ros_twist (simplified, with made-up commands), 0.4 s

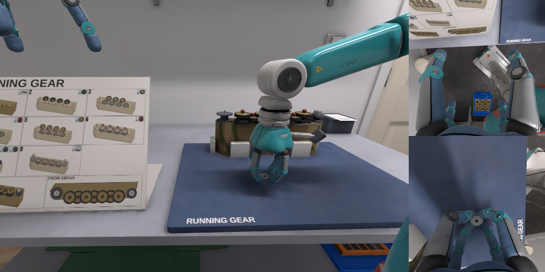R 293 -394 851, 0 0 -100, 20 98 0, 15, tips 0 -14 123, 14 0 123, 0 15 123, -15 0 123. L 415 -52 1112, 0 0 -100, 0 -100 0, 126, tips 0 73 123, 73 0 123, 0 -73 123, -73 0 123. Base. Head -43 21. Camera 144 -63 1078, 68 -64 -36, -68 -73 0

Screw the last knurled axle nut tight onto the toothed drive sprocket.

right_twist: {linear: {x: 0.151, y: -0.058, z: 0.146}, angular: {x: 0.02, y: -0.01, z: -0.05}}
right_gripper: {position: 0.000}
right_thumb: {thumb_x: 0.000, thumb_y: 0.000, thumb_z: 0.000}
right_index: {index_x: 0.000, index_y: 0.000, index_z: 0.000}
right_middle: {middle_x: 0.000, middle_y: 0.000, middle_z: 0.000}
right_ring: {ring_x: 0.000, ring_y: 0.000, ring_z: 0.000}
left_twist: {linear: {x: 0.000, y: 0.000, z: 0.000}, angular: {x: 0.00, y: 0.00, z: 0.00}}
left_gripper: {position: 0.126}
left_thumb: {thumb_x: 0.000, thumb_y: 0.000, thumb_z: 0.000}
left_index: {index_x: 0.000, index_y: 0.000, index_z: 0.000}
left_middle: {middle_x: 0.000, middle_y: 0.000, middle_z: 0.000}
left_ring: {ring_x: 0.000, ring_y: 0.000, ring_z: 0.000}
cmd_vel: {linear: {x: 0.000, y: 0.000}, angular: {z: 0.000}}
head: {pan: 0.00, tilt: 0.00}
